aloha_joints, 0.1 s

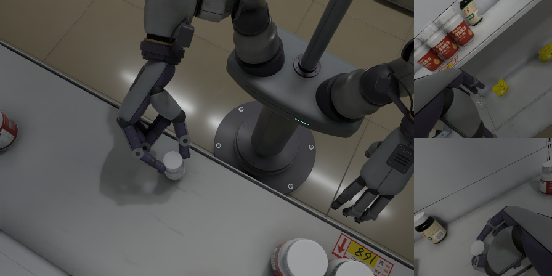R joints -33 15 73 -30 48 89, 575 -85 1311, 35 73 -59, 84 -52 -15, 6, tips 16 29 137, 24 70 138, 6 32 79, -11 28 71. L joints -36 -7 106 -40 64 42, 395 212 1186, 0 0 -100, -100 0 0, 106, tips 17 12 136, 28 -115 137, 5 -116 138, -18 -116 134. Camera 686 48 1860, -29 -17 -94, -54 84 1
[-0.636, -0.114, 1.849, -0.699, 1.115, 0.741, 1.00, 0.017, 0.012, 0.136, 0.028, -0.115, 0.137, 0.005, -0.116, 0.138, -0.018, -0.116, 0.134, -0.578, 0.266, 1.266, -0.526, 0.844, 1.553, 0.06, 0.016, 0.029, 0.137, 0.024, 0.070, 0.138, 0.006, 0.032, 0.079, -0.011, 0.028, 0.071]

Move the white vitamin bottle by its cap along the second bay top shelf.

[-0.636, -0.114, 1.849, -0.699, 1.115, 0.741, 1.00, 0.017, 0.012, 0.136, 0.028, -0.115, 0.137, 0.006, -0.116, 0.138, -0.018, -0.116, 0.134, -0.578, 0.267, 1.265, -0.525, 0.845, 1.552, 0.08, 0.016, 0.026, 0.137, 0.024, 0.072, 0.138, 0.005, 0.032, 0.080, -0.011, 0.028, 0.070]
